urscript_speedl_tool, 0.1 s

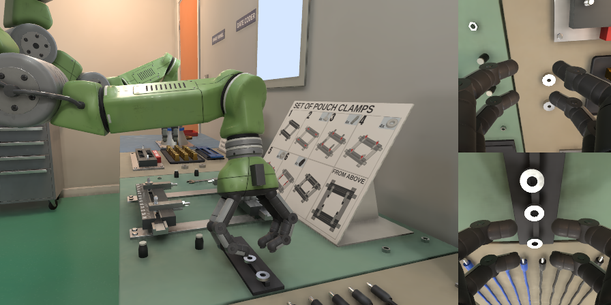R 42 237 437, 11 95 -29, 94 0 33, 29, tips 18 -22 131, 18 23 130, -18 22 131, -18 -23 130. L -217 144 1115, 0 100 0, -25 0 97, 33, tips 18 25 147, 18 -24 147, -18 -24 146, -18 25 147. Base. Camera 273, 0 18 98, 100 -1 0

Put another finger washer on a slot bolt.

speedl(in_tool([0.022, -0.005, 0.038, 0.02, -0.01, 0.00]), a=5) # right
rq_move(196) # right
set_thumb([0.000, 0.000, 0.000]) # right
set_index([0.000, 0.000, 0.000]) # right
set_middle([0.000, 0.000, 0.000]) # right
set_ring([0.000, 0.000, 0.000]) # right
speedl(in_tool([0.000, 0.000, 0.000, 0.00, 0.00, 0.00]), a=5) # left
rq_move(186) # left
set_thumb([0.000, 0.000, 0.000]) # left
set_index([0.000, 0.000, 0.000]) # left
set_middle([0.000, 0.000, 0.000]) # left
set_ring([0.000, 0.000, 0.000]) # left
set_base([0.000, 0.000, 0.00])
